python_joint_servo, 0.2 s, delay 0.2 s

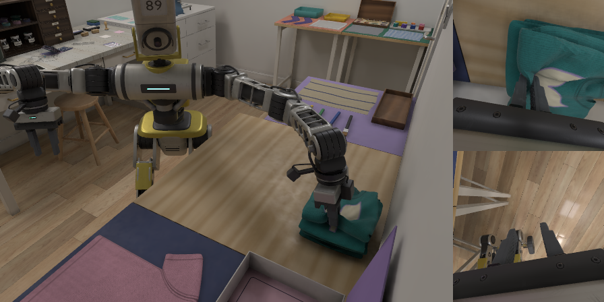R joints 116 74 -92 123 -77 97 -132, 363 -288 132, 17 4 -98, 5 -100 -3, 40. L joints 95 39 -79 35 -112 95 -128, 591 481 84, 8 23 -97, -85 53 5, 8. Torso joints 240. Base. Camera 1152 205 660, -83 2 -56, 2 100 1
right.servo_j([2.028, 1.287, -1.610, 2.155, -1.350, 1.693, -2.298])
right.gripper.move(0.040)
left.servo_j([1.650, 0.680, -1.386, 0.618, -1.952, 1.654, -2.238])
left.gripper.move(0.008)
torso.move(0.240)
base.move(0.000, 0.000, 0.000)

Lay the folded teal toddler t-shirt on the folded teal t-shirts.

left.servo_j([1.664, 0.590, -1.410, 0.488, -1.979, 1.644, -2.272])
left.gripper.move(0.050)
